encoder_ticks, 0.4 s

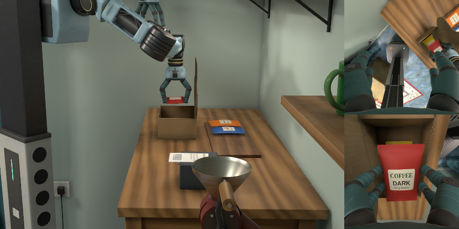R joints 14 60 -33 114 -123 88 84, 389 -307 136, 0 0 -100, -67 74 0, 68, tips 19 -42 131, 19 42 132, -19 42 132, -19 -42 131. L joints 104 -2 -86 66 -78 99 -21, 469 -75 421, 0 0 -100, 0 -100 0, 112, tips 19 66 131, 19 -66 131, -19 -66 131, -19 66 131. Torso joints 894. Base. Camera -913 -1518 524, 70 67 -25, 69 -73 0
2204,2735,1678,3348,647,3050,3009,68,19,-42,131,19,42,132,-19,42,132,-19,-42,131,3234,2021,1066,2793,1158,3170,1811,112,19,66,131,19,-66,131,-19,-66,131,-19,66,131,894,0,0,2048

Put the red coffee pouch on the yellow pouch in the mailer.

2188,2659,1616,3198,567,2942,2949,53,19,-38,131,19,33,131,-19,32,131,-19,-33,131,3234,2022,1066,2794,1158,3170,1812,112,19,66,131,19,-66,131,-19,-66,131,-19,66,131,894,0,0,2048
